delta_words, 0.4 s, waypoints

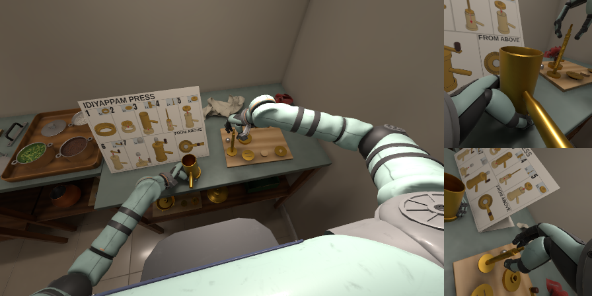R 50 515 419, 0 100 0, -65 0 76, 31, tips 13 17 105, 20 61 105, 5 61 106. L -109 646 314, 77 64 8, 10 0 -99, 53, tips 13 -8 104, 21 -70 105, 6 -79 106. Base. Head -13 54. Camera 662, 1 83 56, 100 -1 0

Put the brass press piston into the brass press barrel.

R right 0 close 12t500506500i500495500m500494500 L right 1 down 4 tipaway 0 close 14t501474495i498506500m500516499 B500500500
